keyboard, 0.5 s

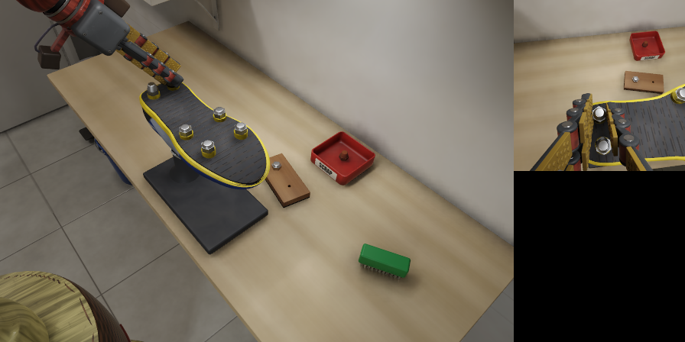R -151 386 560, 49 81 33, 57 -1 -82, 17. Camera 632, 0 75 66, 100 1 0

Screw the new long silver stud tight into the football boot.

> w3 e38 z10
